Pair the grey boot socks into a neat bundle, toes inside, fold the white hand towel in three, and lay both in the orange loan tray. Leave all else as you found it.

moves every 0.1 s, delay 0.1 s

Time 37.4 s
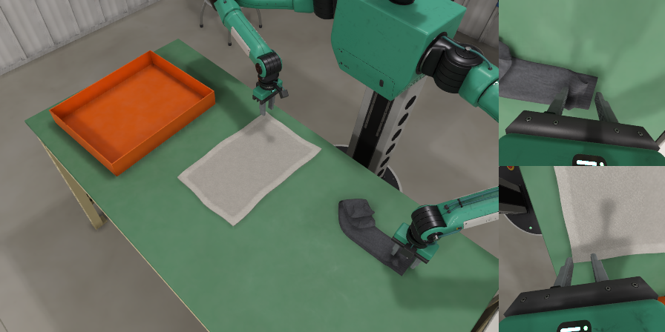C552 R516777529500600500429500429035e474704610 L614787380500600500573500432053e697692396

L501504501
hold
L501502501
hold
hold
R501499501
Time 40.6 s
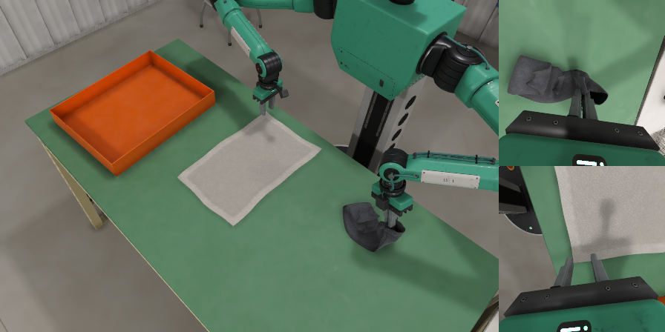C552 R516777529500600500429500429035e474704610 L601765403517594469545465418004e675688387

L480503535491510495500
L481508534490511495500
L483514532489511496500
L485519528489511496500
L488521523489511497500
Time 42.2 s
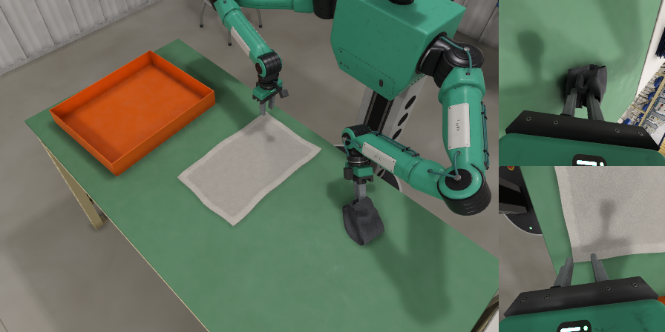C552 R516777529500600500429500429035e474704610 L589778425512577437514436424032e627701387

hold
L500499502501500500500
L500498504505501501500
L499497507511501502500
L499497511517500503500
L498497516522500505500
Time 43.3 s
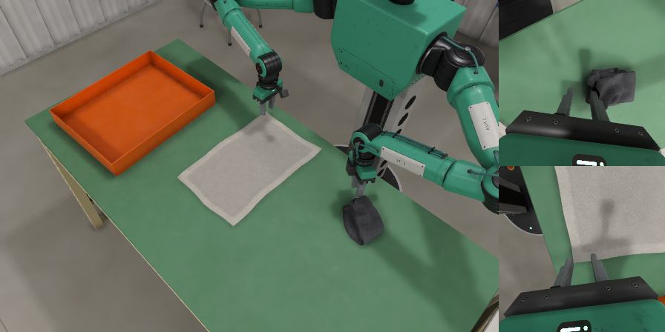C552 R516777529500600500429500429035e474704610 L585774440502600492514492401032e650695384

L479490539508517501500
L473496545504523500500
L469501549502527499500e428504510
L467504551501528500500e423504518
L467506552500529500500
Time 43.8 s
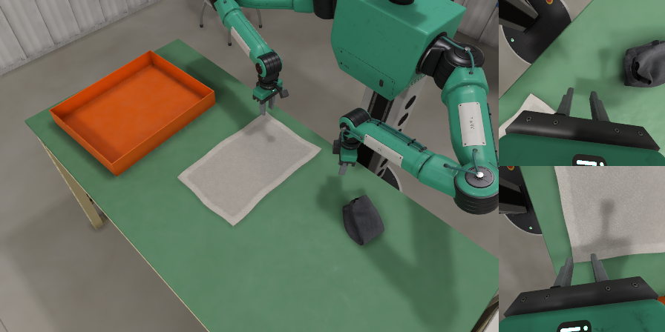C552 R515777529500600500429500429035e474704610 L573772461501600500478500402032e620697388

L468507552500529500500
L470507549500527501500
L474507543500524501500
L480505533500519500500
L487503522501513500500
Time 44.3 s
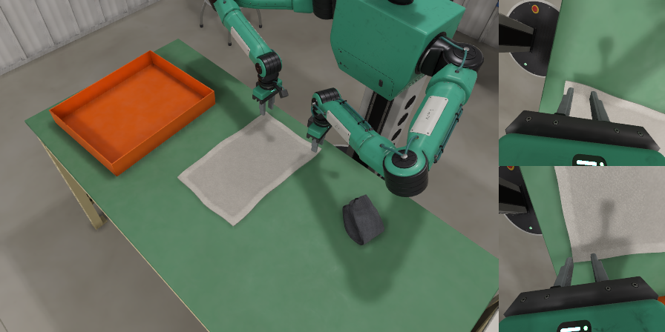C552 R515777529500600500429500429035e474704610 L556776488501600499433500426032e590701404

L493502512501507501500
hold
hold
L502499500500500500500
L501499500
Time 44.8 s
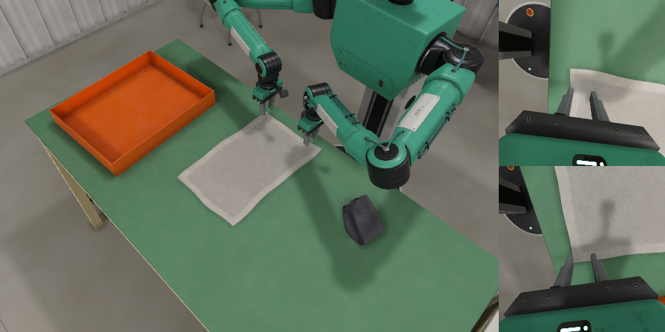C552 R516777529500600500429500429035e474704610 L554777491500600500428500431032e587702407

hold
R501501500500500501513 L503501500500500500516
R502505500500501501500 L505505500
R503510501 L507511500
R503515501499501500500 L509515500500500501500
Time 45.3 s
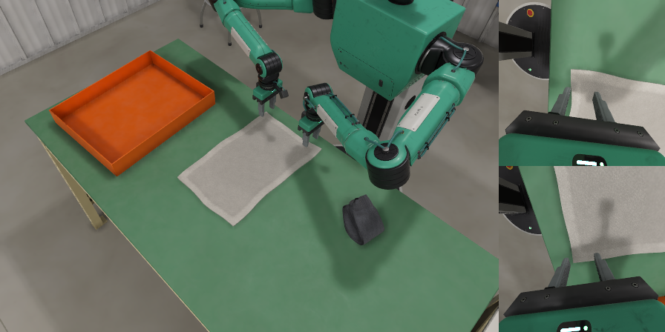C552 R516779529500600500429500430048e474706610 L555778491501600500428500431048e587704407

R502517501499502500500 L508517500
R501517501 L505518500
R501515500 L503516499
R502511500 L502512499500501500500
R501507500 L501507500
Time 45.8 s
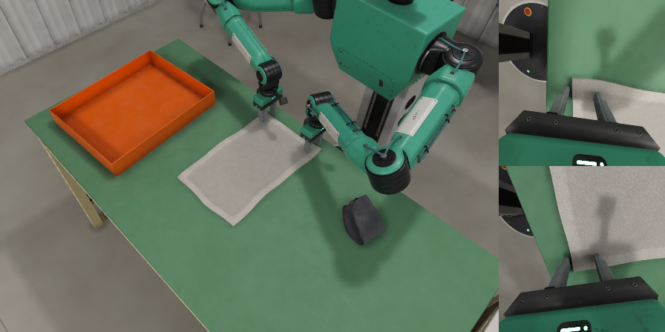C552 R516787530499600499427499431048e475709609 L557787491500600500427499431048e588709407

R501505500
R501503500 L501504500
R501502500 L501502500
hold
hold
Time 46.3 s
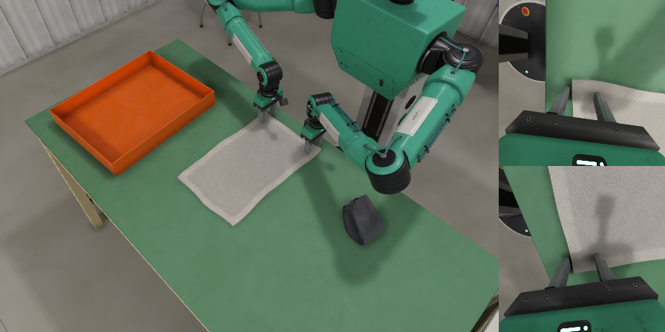C552 R516788530499600499427498431048e475710609 L557787491499600499427499431048e588709407

R501502500501500499490 L501502500501500499490
R501501500501500499490 L501502500501500499490
R502501500501500499490 L502501501501500499490
R502501501501500499490 L502501501501500500490
R502501501501499499490 L502501501501500500490
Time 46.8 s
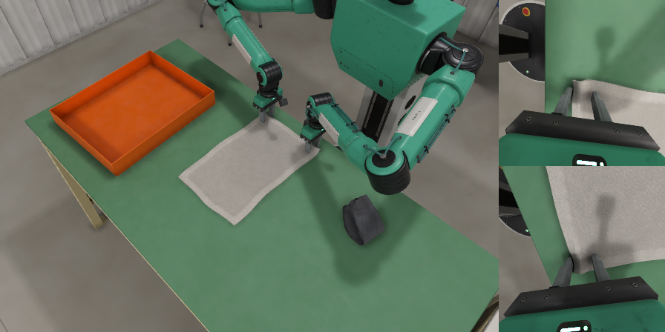C552 R516787529499600499427499431028e475710609 L557787491500600499427499431028e588709407

R502502502501499500490 L502502501501500499490
R502502502500500500490 L502502501501500499490
R502501502500501499491 L502501500501500499491
R502501501501500499492 L503501500500500500491
R501502501501500500495 L502502500500500500495
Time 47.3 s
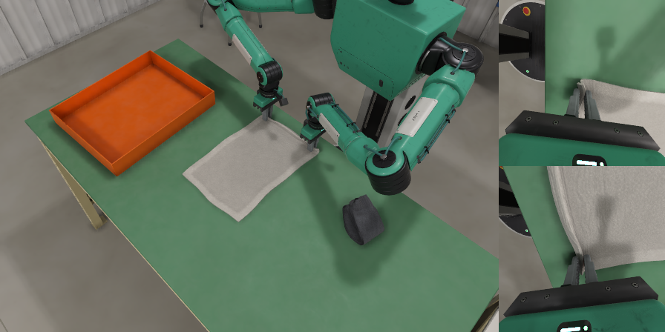C552 R516787530500600499428499431008e475710609 L557787491499600500427499431008e588709407

hold
L501501500
hold
R501501500
R501501500501500500490 L501502500500500500490
hold
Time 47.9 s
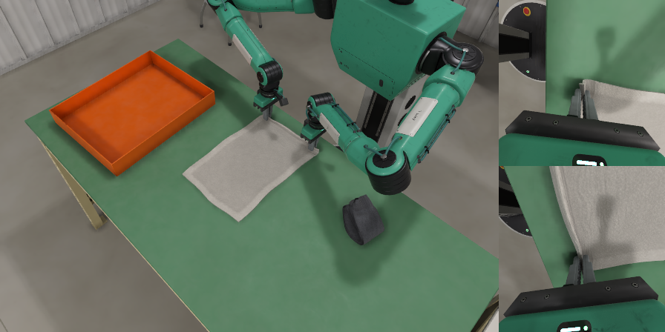C552 R516787530499600499428499431005e475710609 L557787491500600500427499431004e588709407

hold
R501502500500500499500
hold
hold
R500497500501500499500 L501497499502500498500
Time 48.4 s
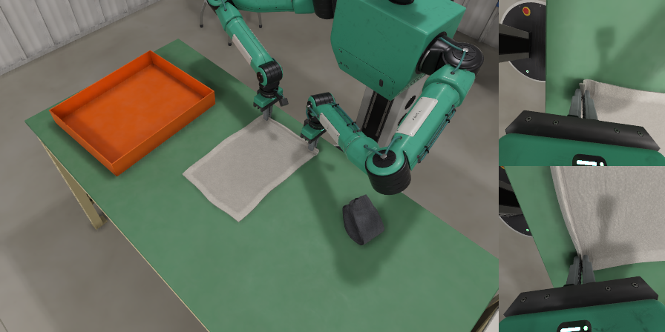C552 R516787529500600499428499431005e475710609 L557787491499600499427499431004e588709407

R498491498503500497500 L499491498503500497500
R495482495505500495500 L496482494505500495500
R492473491507500493500 L493474490507500493500
R488469486509500492500 L488469485508500491500
R483469481509500491500 L483469480509500491500
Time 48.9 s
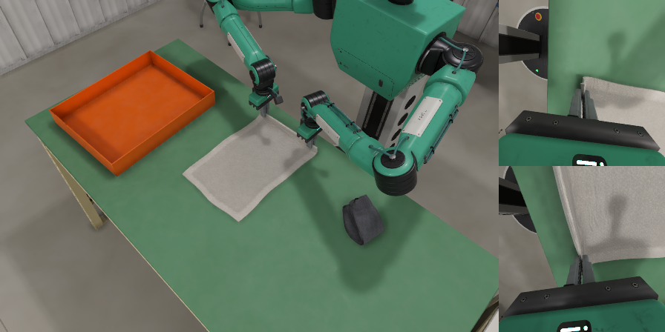C552 R511776525511599511429515432004e472705605 L553775486512599511428516432004e592703403

R478474477509500491500 L478474476509500491500
R475479474509500491500 L476480473509500491500
R473486471509500492500e493493465 L474486471508500491500
R472491470509500492500 L473492470508500491500
R472497470509500492500 L473499470508500491500
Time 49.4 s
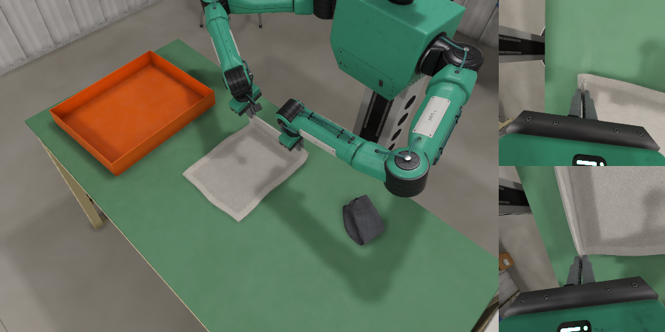C552 R498768512526594524432535435004e469701589 L539767473526593524432536436004e595701400

R473504471509500492500 L473505470509500491500
R474512473509500491500 L475512472509500491500e487513511
R476517475510500491500 L478518475509500490500
R481521480509500491500 L482521480509500490500
R486521486508500492500 L487522485508500492500
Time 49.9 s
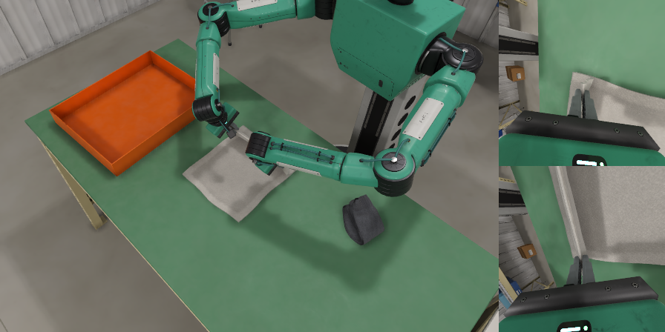C552 R484774498542582539441557443004e470707567 L526774459542582540441558444004e589709407

R492518492506500494500 L494518492506500494500
R497511496504500497500 L498512497503500496500
R500505500 L501505499501500498500
R501501501501500500500 L502501500
hold
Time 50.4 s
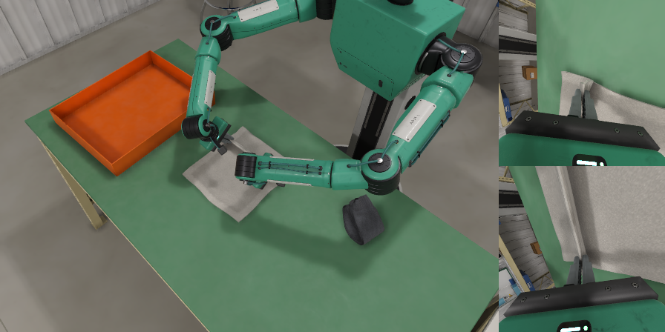C552 R482780495547577544444564447004e472711560 L523780456546576545445565447004e586714411

hold
R501499500501500500531 L501500500500500499531
L501499500
hold
hold
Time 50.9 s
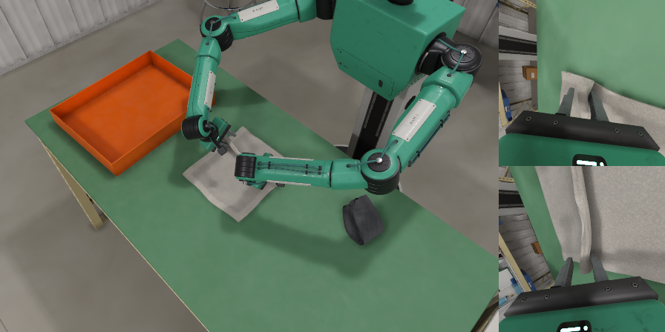C552 R482780495547576544444565448035e472711559 L523780456547576545445565447035e585714411

R500499499498499502500 L500499499499500502500
R498499498496499504500 L499500497496500505500
R496500495492500508500 L496501495492500509500
R494502492488500513500 L493502492487501513500e503485493
R490502488484500518500 L490502489483501517500e507481490
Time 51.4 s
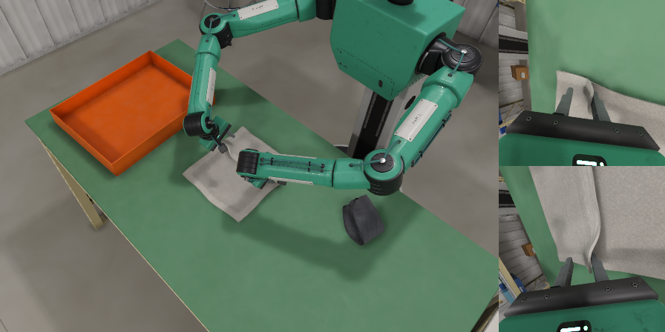C552 R479781493534588533436548440035e471709563 L520781453535588532436548440035e587711408

R487501485481500520500 L487501485480500521500e507480489
R485496483480500520500 L484497483480500521500e508481490
R484490482482499518500 L482490482482500518500e505479493
R480486479485499514500 L479486479486500514500e499482498
R475486474490500509500 L474485474491500509500e493487503
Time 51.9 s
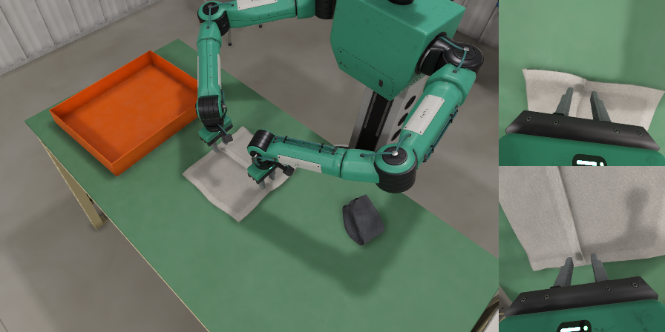C552 R471778484505600506428508431035e469704572 L512778445506600505427507432035e590700404

R470490468495499505500 L467489469495499505500e487495509
R465496462498499503500 L460495464498499503500e481501515
R464499461499499501500 L460500462499499501500
R467500465 L463502466
R474500473 L472501474500499500500
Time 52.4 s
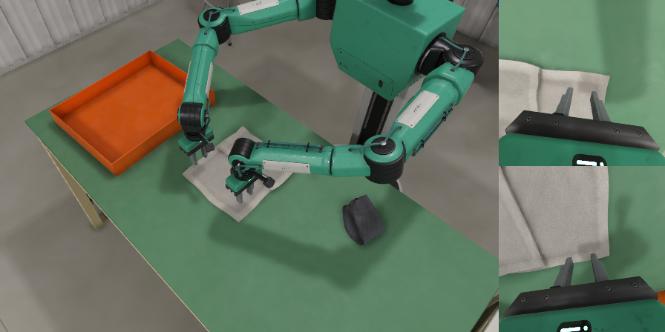C552 R452776466501600501429501430035e471704555 L491776427501600500428501430035e581700412

R484500482500499501500 L482500483
R492499490 L491499491
L497500497
hold
hold
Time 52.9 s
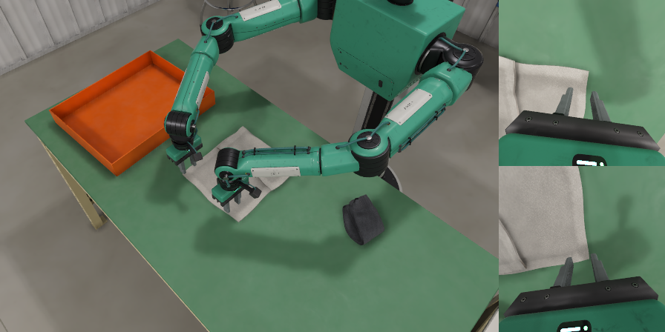C552 R447777460500600501430501429035e473704548 L485776422501600500429501430035e576702416

hold
hold
L502499500
L503499499
hold
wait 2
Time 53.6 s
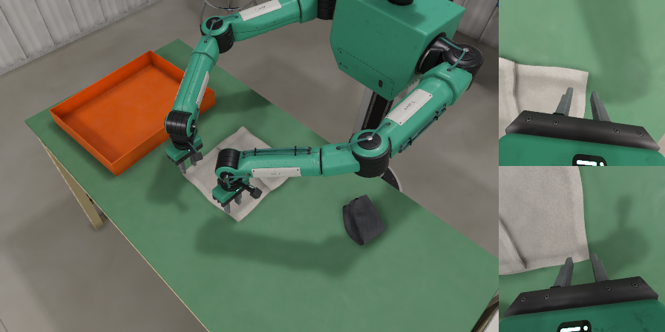C552 R447777460500600501430501429035e473704548 L485777422501600500429501430035e577702416

R502502501499500500513 L502501501500499500513
R502506501499499500500 L504505502500498501500
R503511502 L506511502
R504516502500498501500 L508516502500498501500
R503519502 L507518502
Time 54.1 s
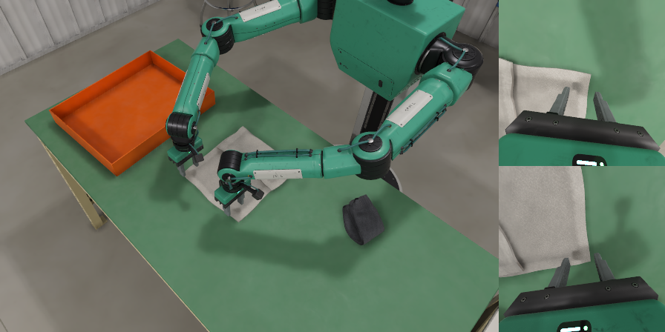C552 R448783461500600500431500427048e474707549 L488782422500600500431500428048e578704415

R502518501499499500500 L505518502499499500500
R501515500 L502515501
R502511501500500500500 L501511501
R501507500 L501508500
R501507500 L501506500
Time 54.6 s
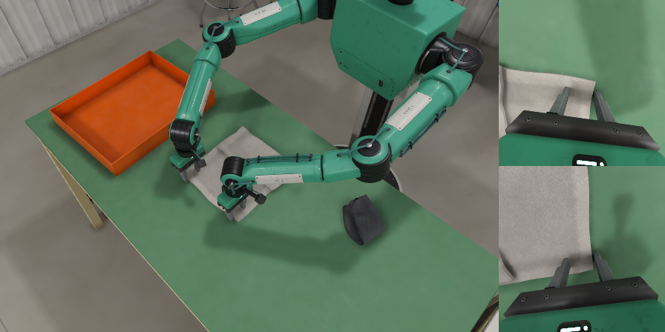C552 R448788461500600500431500427048e475710548 L488787423500600500431500427048e578708416

R501505500 L501505500
R501504500 L501504500500500500500
R501503500
hold
hold
R501503500499500501460 L501503500499500501490
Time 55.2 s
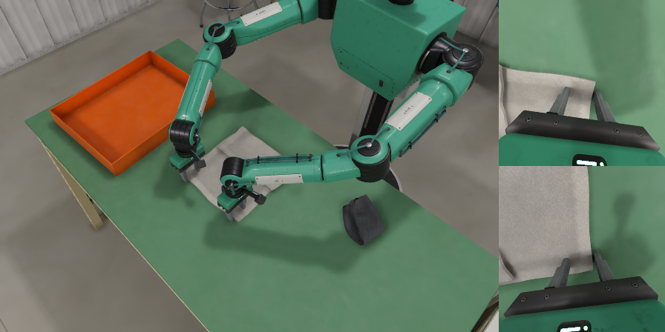C552 R448788461500600500431500427048e475710547 L488787423500600500432500427048e578708416

R501503500499500501460 L501502500499500501490
R501502500499500500490 L501502500500500501490
R500502500500500500491 L501503500500500500490
R501502501500500500495 L501503500499500500490
R501502501500500501493 L501502500499500500490
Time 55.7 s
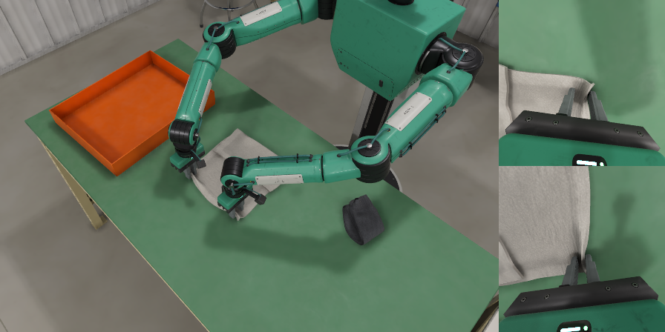C552 R448788461500600500431500427005e475710548 L488787423500600500432500427022e578708416

R501502501500500501495 L501502499499500501490
R501502500500500500500 L501502499500500501491
L501502499500500500493
L502503500500500500495
hold
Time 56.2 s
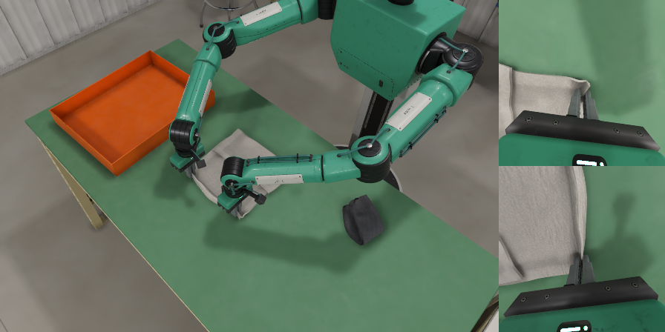C552 R448788461500600500431500427004e475710548 L488787423500600500432500427006e578708416

hold
hold
L502502500
hold
hold
L502503500500500500490
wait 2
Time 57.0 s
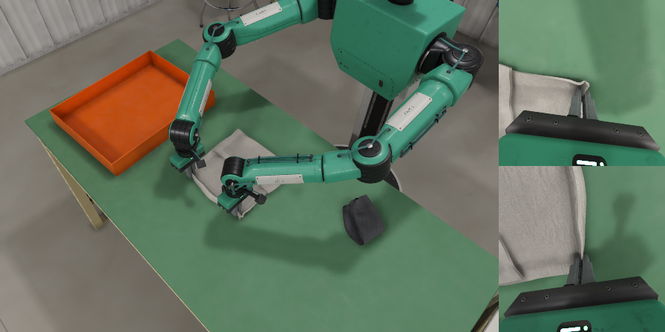C552 R448788461500600500431500427004e475710548 L488787423499600500432500427005e578708416

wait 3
R502497502499500502500 L503498502498500501500
R504491504497500503500 L504491503497501502500
R508480507495500504500 L508481507495501504500
R512470512493500506500 L512472511493500506500
R517466518492500508500 L517467518492500508500
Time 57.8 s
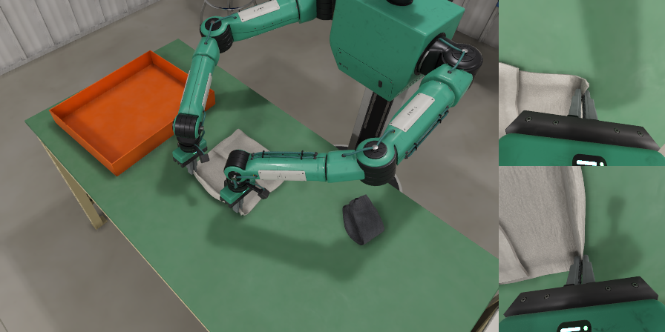C552 R450781464494600494432491427004e471706557 L491780425494600493432491427004e583703410

R522467523491500509500 L522467523491501509500e518474482
R527472527491500508500 L526472527491501508500e515475486
R529478530491500507500 L529478530491500508500e513480489
R531486532491500507500 L531485532491500508500
R533491533491500508500 L532490533492500508500
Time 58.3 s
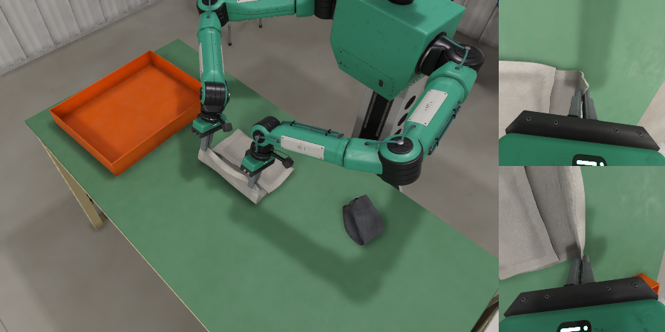C552 R466767480477594476435467431004e468701582 L506767441477594476435467432004e591691402

R533496534491500508500 L532495534492500507500
R533503534492500508500 L533502534491500508500
R531510532491500508500 L531510532490500509500
R529516529490500509500e508513530 L529516529490500509500e487510510
R524519524490500509500e509516524 L524519524490500509500
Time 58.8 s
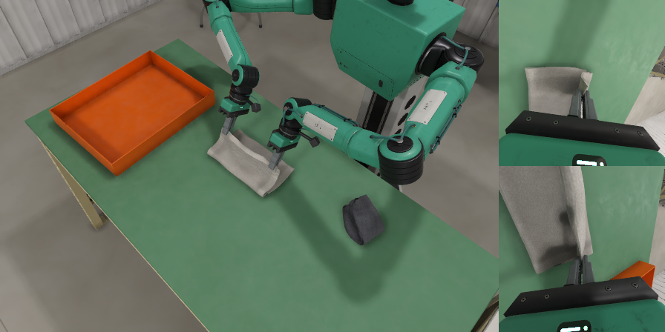C552 R481770495464586462441448438004e472705602 L521770456465586462441448438004e589692404

R519520518491500509500e508518518 L518520519491500509500
R512517511493500507500e506515511 L512517512493500506500
R507511505495500505500 L507512505495500504500
R503505501497500502500 L504506502
R502501500 L502501500499500501500
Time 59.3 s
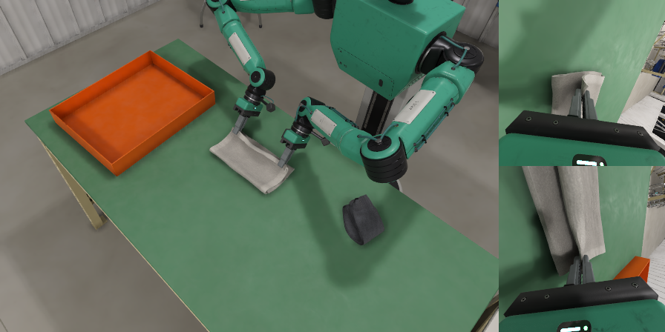C552 R486778501456577453447436444004e475711608 L527778462456577453447436445004e583699409

L501499500
R501499500500500501500
hold
hold
hold
R501499500500500500531 L501499500500500501531
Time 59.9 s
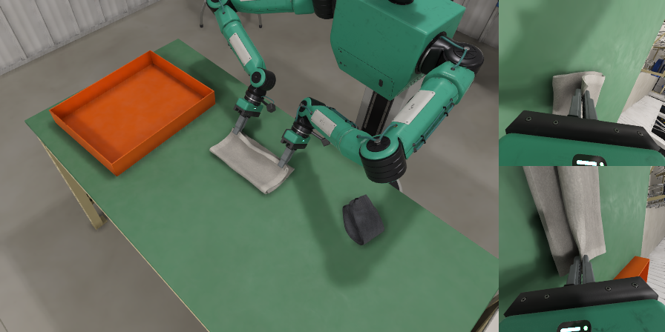C552 R486778501456577453447436444004e475711608 L527778462456577453447436445004e583699409

hold
R501498500
L502499500
hold
R503499501502500499500 L503499501502500498500
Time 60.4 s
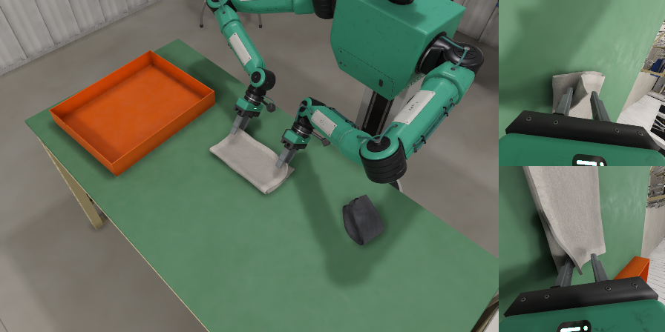C552 R486778501456577453447436444035e475711608 L527778462456577453447436445035e583699409

R505500503504500496500 L504499502505500496500
R507500505508500492500 L506500505509500492500
R509501508513500488500 L509502508513500489500
R511503512518500485500 L512503511517500485500
R513503514520500483500 L515503513520500483500
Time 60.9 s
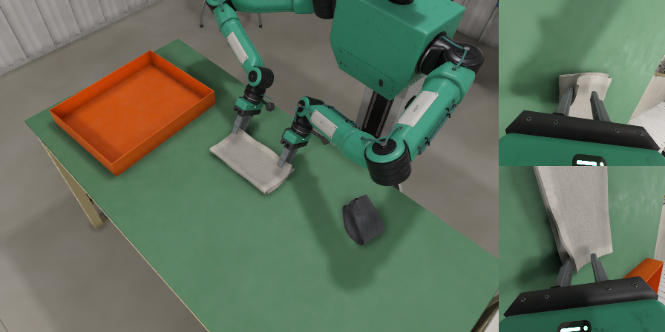C552 R489779504468588466439453436035e473707605 L529778465467588466439453436035e588699405

R515497515519500482500 L515498515520500483500
R515492514518500483500e495487486 L514493514518500484500e508499494
R509488508515500487500 L508487508514500487500
R502486500511500490500 L500485500510500490500
R494488491507501494500 L491488491507501493500
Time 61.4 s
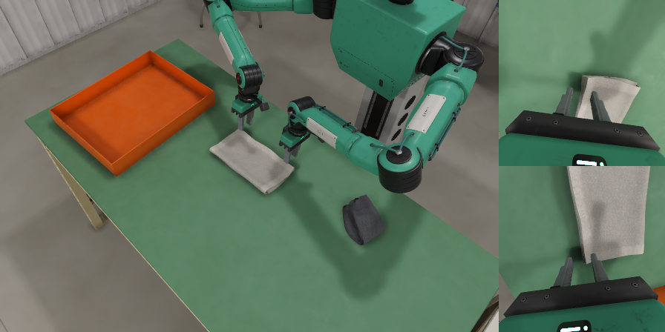C552 R495776509495600495431493428035e470701598 L535775471494600495432493428035e593699402

R488491485503501497500 L486493486
R488496485 L486497486
R491499488 L490499489500500500500
R496500494500500500500 L495499494
R499499498
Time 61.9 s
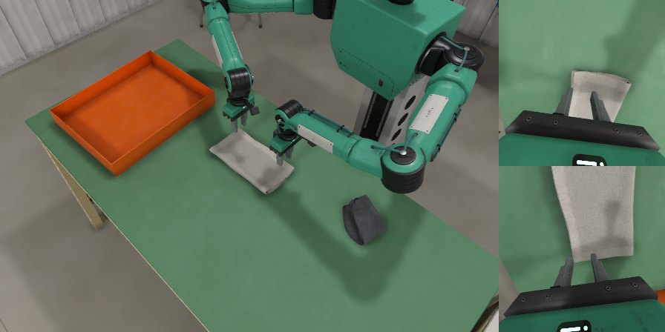C552 R489773503500600499431499428035e469701592 L528773465499600500431500428035e593698401

hold
hold
R501502501500500500525 L502503500500500500525
R502507502 L502508501
R502514503 L503515502
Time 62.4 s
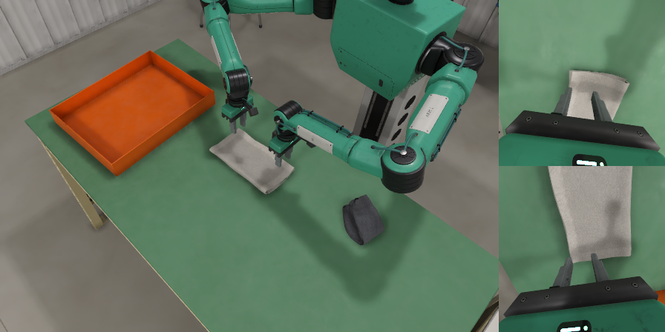C552 R489774503500600499431500428058e469702593 L528774465500600500431500428059e593699401

R502521504501499501500 L505521502
R502524504 L505524502500499500500
R502523502 L504523501
R501518501 L502519500
R502513501 L501514500
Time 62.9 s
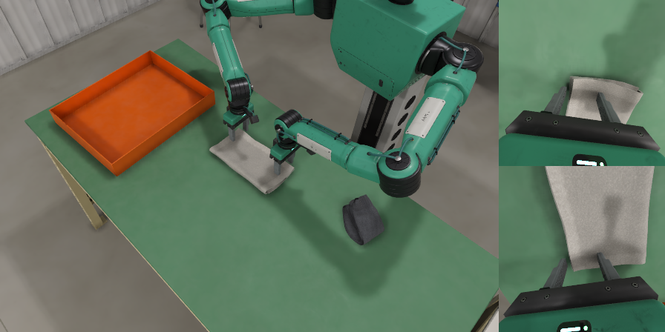C552 R489786505500600500431500427060e470707592 L529785466500600500431500427060e593706403

R502509501 L502509500
R501507501 L501507500
R501504501 L501505500
L502504500
R502504501
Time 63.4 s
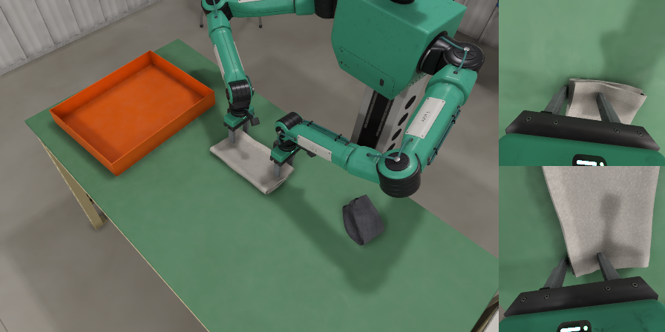C552 R489787504498600499431498427060e470707592 L529786466498600499431498427060e593706403

hold
hold
R502503501502500498460 L501503500501500499460
R502503501502500498460 L501503500501500499460
R502503501501500498490 L502503501502500498490
R502503502501500499490 L504503501501501498490
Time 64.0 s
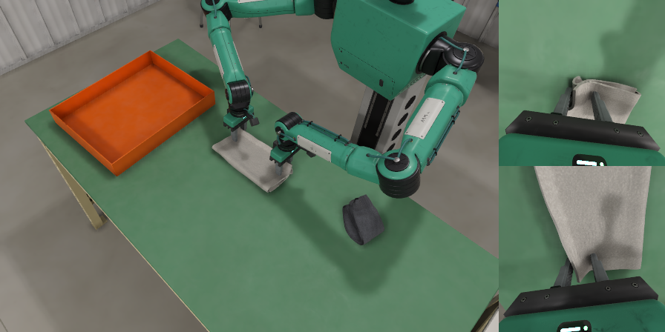C552 R489786504499600499431499427021e470707592 L529786466498600499432498427038e593706403

R502503502501500499490 L502503500501500499490
R501502501501500499490 L502503500501500499490
R502502502502500499492 L503503500501500499490
R501503501501500500490 L502503500500500499490
R501503501501500500490 L502503500500500499493
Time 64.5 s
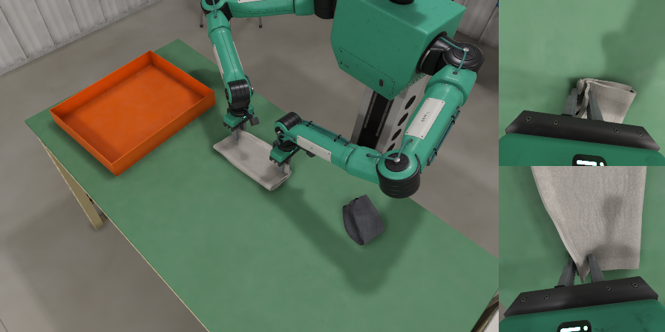C552 R489786504499600499431499427011e470707592 L529786466499600499431499427015e593706403

R501502502501500499495 L503503500500500499492
R501503502501500499495 L502503500501500500494
R501503501501500500495 L502503500501500500495
hold
hold
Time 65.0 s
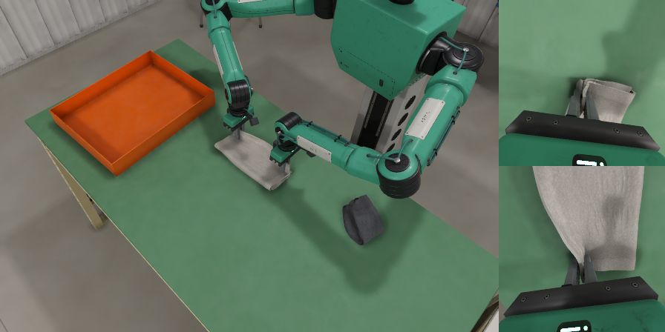C552 R489786504499600500431499427009e470707592 L529786466499600500431499427007e594707403

R501502502
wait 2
R500497500 L500496498
R498489498 L498489496500500499500
R495476494 L495476493
R491464490 L492464490499500500500
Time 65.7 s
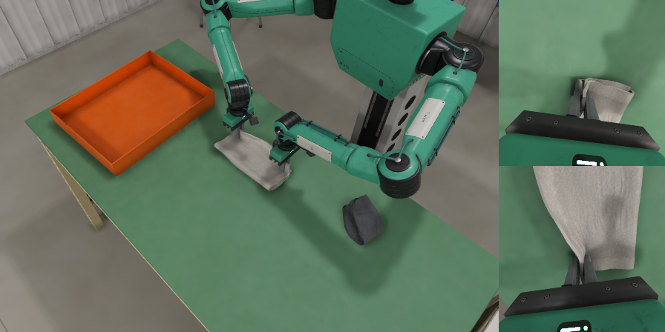C552 R488782503500600500431500428009e470705592 L528781464500600500431500427007e594704402

R488455485499499501500 L489455485498500501500
R484451481498499502500 L484450481498500501500e498470498
R481450477497500503500 L480450478497500502500e498470499
R479451475497500503500 L478452475496500503500e499472499
R476453473496500504500 L477453473496500504500e500474500
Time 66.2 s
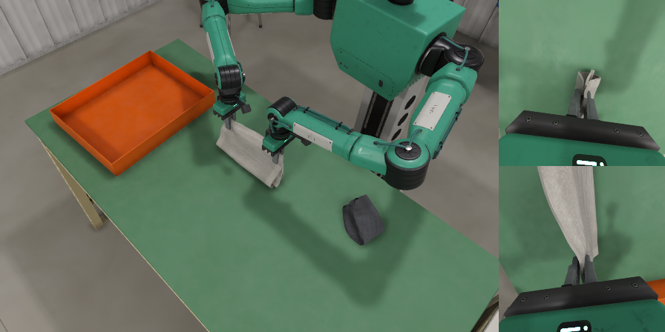C552 R479759494497600497431496427009e468695587 L519759456498600497432496427007e593689401

R476456471495500505500 L476456472495500505500e498476502
R477461473495500505500 L477461474494500505500e496479504
R480467476495499505500 L480468477495500504500e498483503
R485477483496500504500 L485476483496500503500
R491485489497500503500 L491485489497500503500
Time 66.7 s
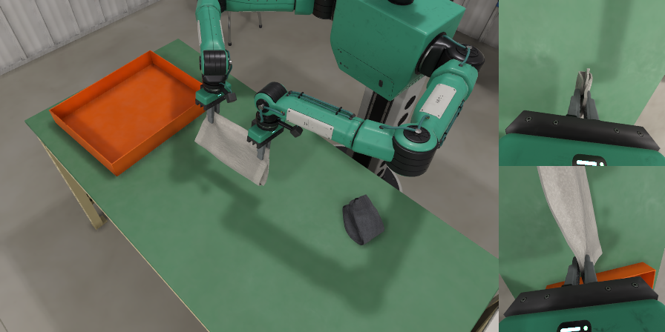C552 R467739481491599490432486428009e467688579 L507738442491599489432486428007e593678402

R496493495498500502500 L497493495
L500497498
L501499500499500501500
R502499500499500501500
hold
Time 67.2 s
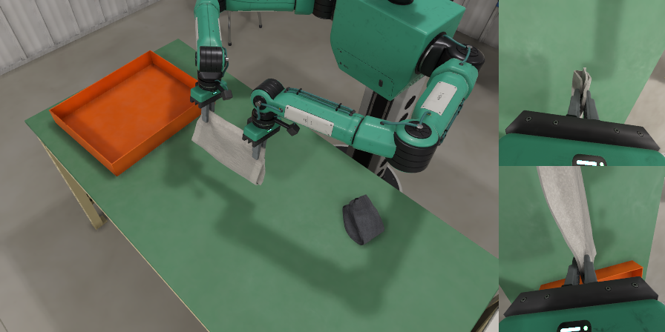C552 R465737479489599488432484428009e467687578 L505736440489599487432483428007e593678402

hold
hold
hold
hold
hold
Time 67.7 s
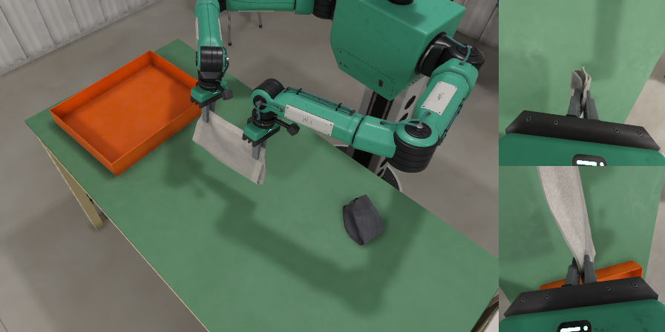C552 R465737479489599488432484428009e467687578 L505736440489599487432483428007e593678402

hold
hold
hold
hold
hold
